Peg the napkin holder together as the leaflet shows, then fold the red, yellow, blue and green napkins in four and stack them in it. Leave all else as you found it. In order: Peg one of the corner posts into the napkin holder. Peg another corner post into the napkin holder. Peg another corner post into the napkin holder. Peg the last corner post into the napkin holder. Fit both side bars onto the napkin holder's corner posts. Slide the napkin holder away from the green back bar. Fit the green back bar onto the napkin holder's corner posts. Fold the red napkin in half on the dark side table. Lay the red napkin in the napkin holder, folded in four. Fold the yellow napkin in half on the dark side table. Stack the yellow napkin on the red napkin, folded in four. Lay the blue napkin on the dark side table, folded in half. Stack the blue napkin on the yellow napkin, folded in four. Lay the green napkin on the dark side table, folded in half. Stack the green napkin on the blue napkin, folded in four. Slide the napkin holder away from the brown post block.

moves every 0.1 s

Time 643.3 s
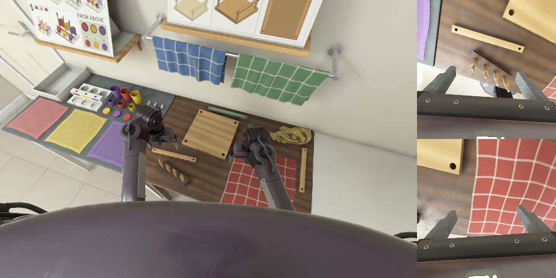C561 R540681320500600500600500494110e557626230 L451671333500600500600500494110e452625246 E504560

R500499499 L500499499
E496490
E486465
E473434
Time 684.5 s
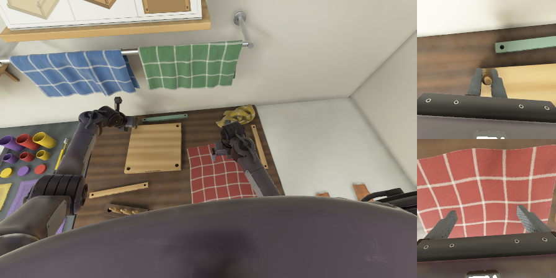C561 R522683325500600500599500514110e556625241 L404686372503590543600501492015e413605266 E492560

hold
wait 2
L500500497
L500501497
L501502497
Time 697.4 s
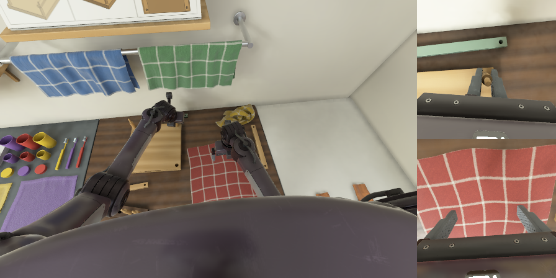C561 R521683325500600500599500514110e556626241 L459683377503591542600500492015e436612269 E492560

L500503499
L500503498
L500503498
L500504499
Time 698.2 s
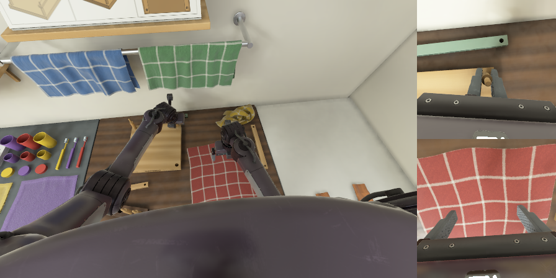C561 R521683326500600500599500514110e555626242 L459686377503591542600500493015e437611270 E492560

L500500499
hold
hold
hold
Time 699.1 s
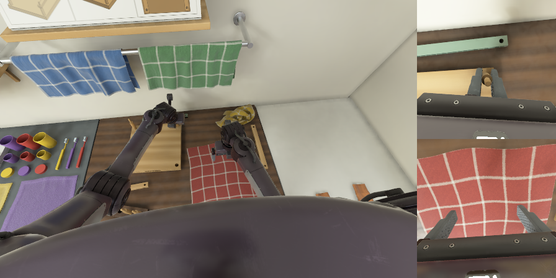C561 R521683326500600500599500514110e556626242 L459686377503591542600500493015e437611270 E492560

L500508498
L500510498
L500511498
L500512498
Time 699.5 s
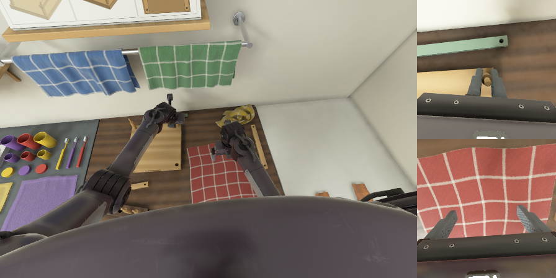C561 R521683326500600500599500514110e555626243 L459686378503590543600501493015e437611272 E492560

hold
L500513498
hold
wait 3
L500510498
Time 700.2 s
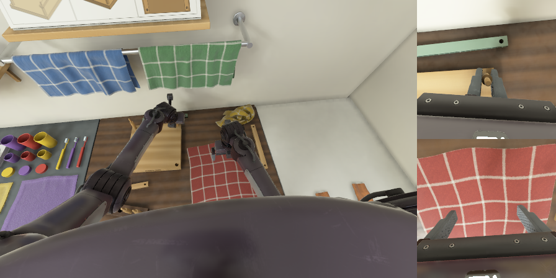C561 R521683327500600500599500514110e555626243 L459686379503590543600501493015e437611272 E492560

L500507498
L500504498
L500501497
L500499497
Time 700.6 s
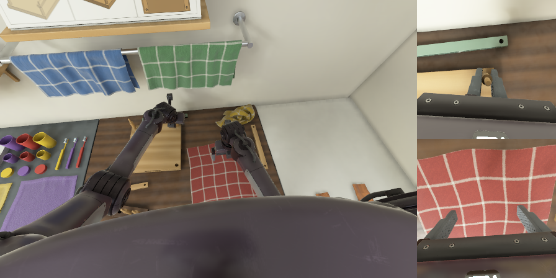C561 R521683326500600500599500514110e555626241 L459686377503591542600500493015e437611270 E492560

L500497498
hold
hold
L500498498
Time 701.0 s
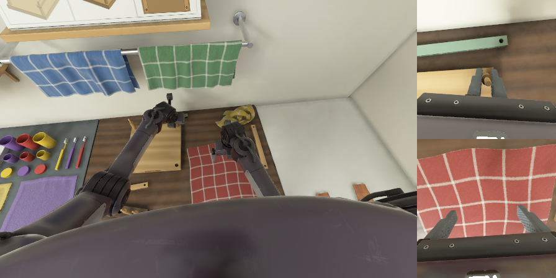C561 R521683325500600500599500514110e556626241 L459685377503591542600500492015e437611269 E492560

hold
hold
L500501499
L500502499
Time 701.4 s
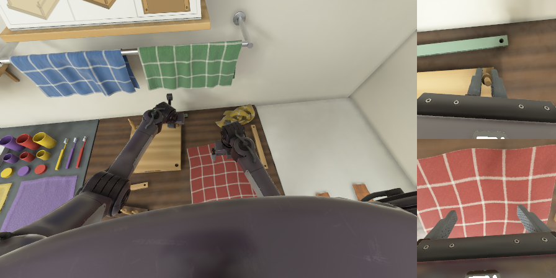C561 R521683325500600500599500514110e556626241 L459686377503591542600500493015e437611269 E492560

hold
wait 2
L500500498500500500517
hold
hold
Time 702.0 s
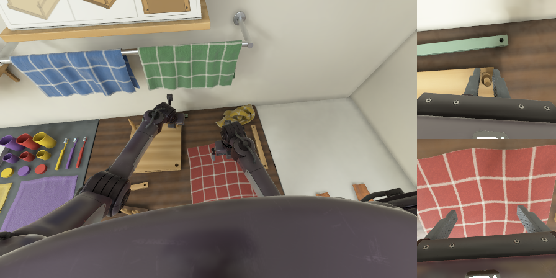C561 R521683325500600500599500514110e556626241 L459686376503591542600500493029e437611269 E492560

hold
hold
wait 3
L500491496
L500483491
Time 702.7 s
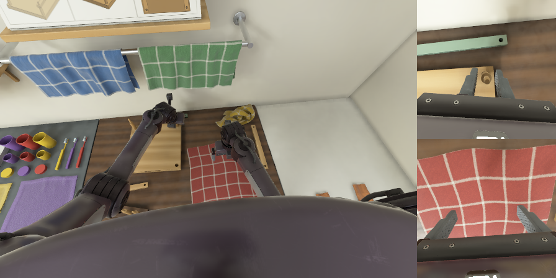C561 R521683325500600500599500514110e556626241 L459683375503591542600500493032e436612268 E492560

L499474487
L499468483500501499500
L497467479
L495472476500500500500
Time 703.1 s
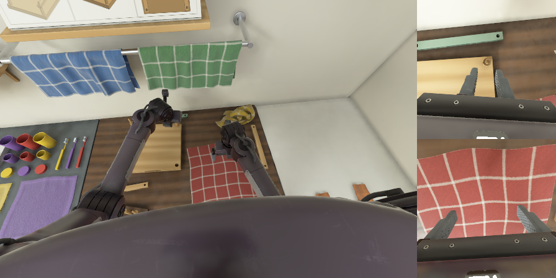C561 R521683325500600500599500514110e556626241 L458670368504591542600500492032e433617259 E492560

L491483472
L488494469
L488499468
L488500468
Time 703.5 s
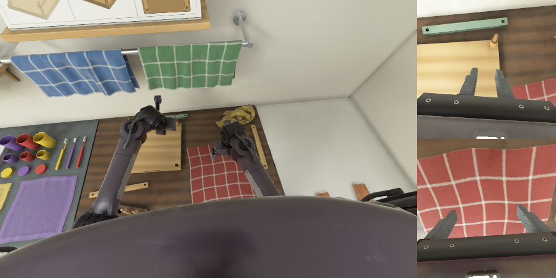C561 R521683325500600500599500514110e556626241 L453667355504591542600500492032e431621247 E492560

L488500468
L489500468
L488500468
L488500468
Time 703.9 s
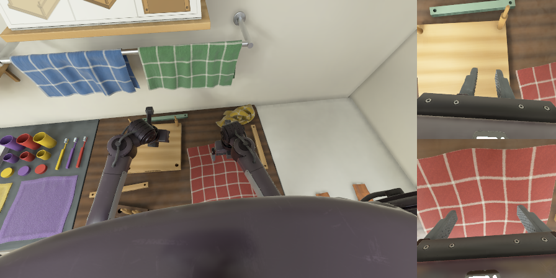C561 R521683326500600500599500514110e556626242 L449668343504591542600500492032e430624233 E492560

L488499468
L488499468e496499472
L489500468e495497472
L488500468e499497471
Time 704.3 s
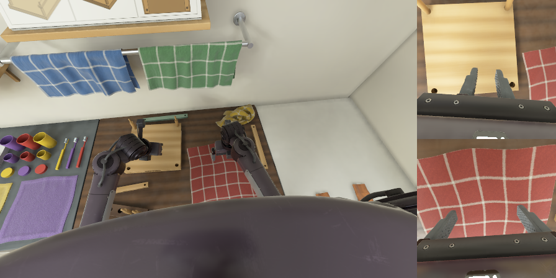C561 R521683326500600500599500514110e556626242 L443668327504591542600500492032e428624219 E492560

L488500468e501496470
L488500467e501494469
L488500467e500493469
L488499468
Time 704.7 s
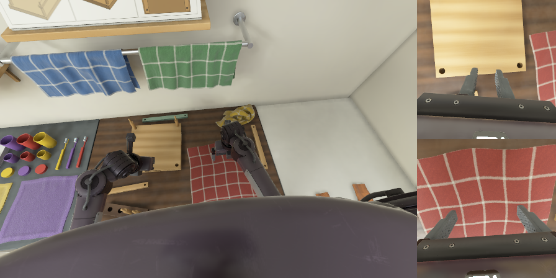C561 R521683326500600500599500514110e556626242 L438668315504591542600500492032e429621205 E492560

L488499468
L489500468
L488500468
L488500468
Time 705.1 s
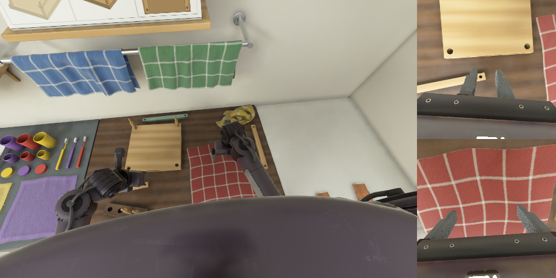C561 R521683326500600500599500514110e556626242 L432667299504591542600500492032e429615192 E492560

L489499468
L488499468
L488500468
L489500468
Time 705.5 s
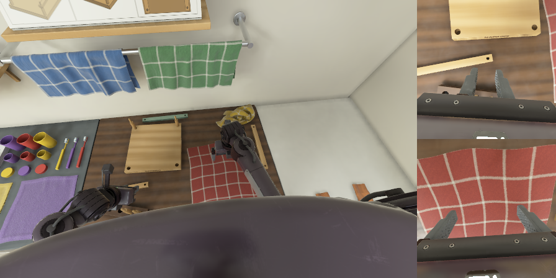C561 R521683326500600500599500514110e556626242 L427667287504591542600500492032e429606179 E492560

L489499469
L489500469
L489504471
L491507474
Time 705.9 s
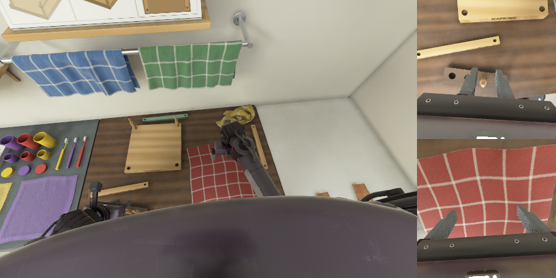C561 R521683326500600500599500514110e556626243 L422668274504591542600500492032e431596169 E492560

L495514484
L498519494
L500522499
L501522499
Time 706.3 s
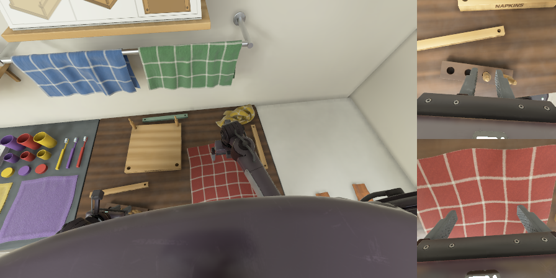C561 R521683326500600500599500514110e556626243 L420677270504591542600499492032e433595167 E492560

L501522499
L501520498
L501516499
L501510499
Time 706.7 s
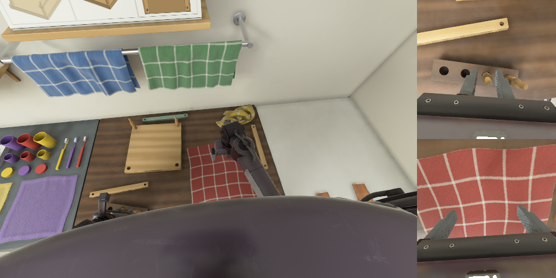C561 R521683326500600500599500514110e556626243 L420685270504591542600500492032e434597169 E492560

L501504499
hold
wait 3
L501500500
hold
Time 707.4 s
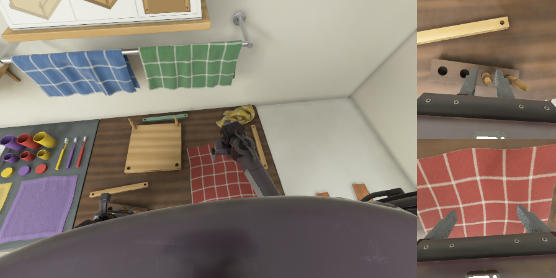C561 R521683326500600500599500514110e556626243 L420686270504591542600500492032e434598169 E492560

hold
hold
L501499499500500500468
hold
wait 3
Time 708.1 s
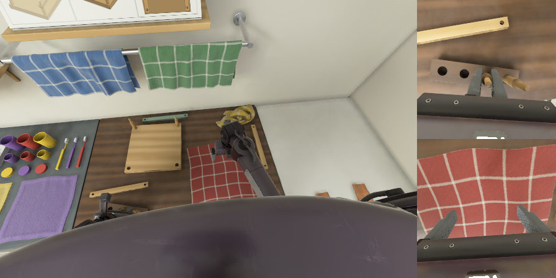C561 R521683326500600500599500514110e556626243 L420686270504591542600500492015e434598169 E492560

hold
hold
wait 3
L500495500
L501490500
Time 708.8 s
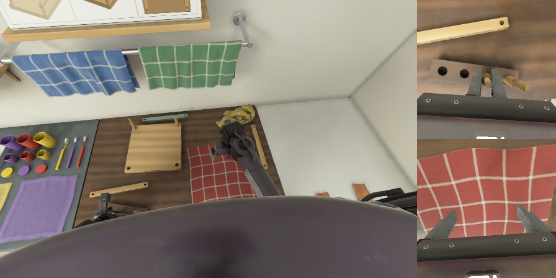C561 R521683326500600500599500514110e556626243 L420685270504591542600500492015e434597169 E492560

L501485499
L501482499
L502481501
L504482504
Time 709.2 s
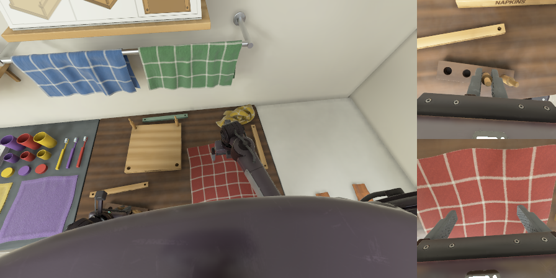C561 R521683326500600500599500514110e556626243 L421678271504591542600500492016e433595168 E492560

L515487516
L525493529
L530497535
L531498535
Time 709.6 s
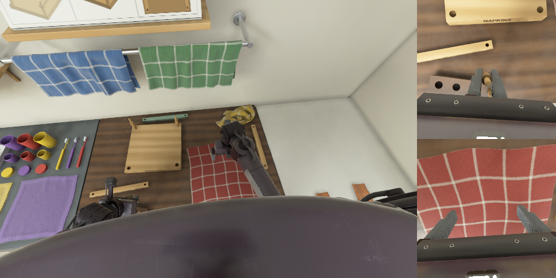C561 R521683326500600500599500514110e556626243 L430675282504591542600500492015e434602174 E492560

L530499534
L530499533
L530499533
L529499534
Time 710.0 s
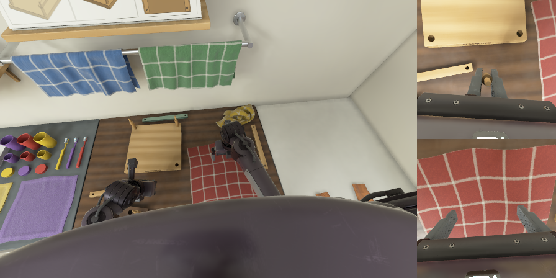C561 R521683326500600500599500514110e555626242 L443675297504591542600500492015e432612185 E492560

L529499534
L530499534
L530499534
L529499533
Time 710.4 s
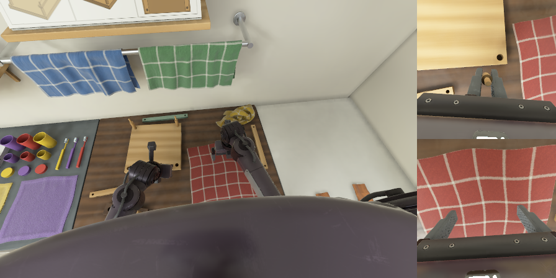C561 R521683326500600500599500514110e556626242 L455675312504591542600500492015e429620202 E492560

L524503527
L518507519
L510511510
L504513503
